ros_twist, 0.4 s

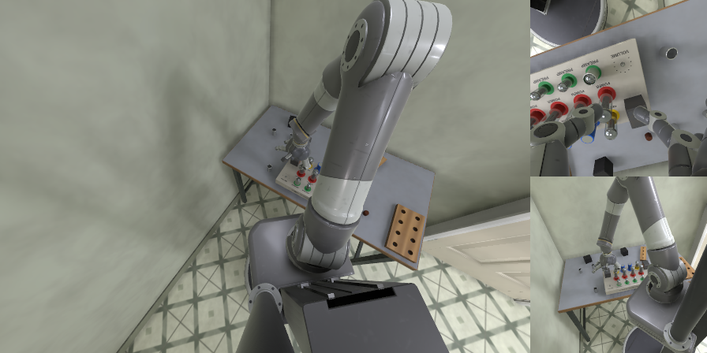R 474 -90 979, 10 -10 -99, 88 48 4, 44, tips 0 -35 176, 30 121 160, 0 33 178, -30 120 161. Camera 2 147 1727, 48 -8 -87, -16 -99 0

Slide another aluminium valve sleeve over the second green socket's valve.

twist: {linear: {x: 0.281, y: 0.035, z: -0.038}, angular: {x: 0.05, y: 0.03, z: 0.15}}
gripper: {position: 0.045}
thumb: {thumb_x: 0.000, thumb_y: 0.000, thumb_z: 0.000}
index: {index_x: 0.000, index_y: 0.000, index_z: 0.000}
middle: {middle_x: 0.000, middle_y: 0.000, middle_z: 0.000}
ring: {ring_x: 0.000, ring_y: 0.002, ring_z: -0.002}
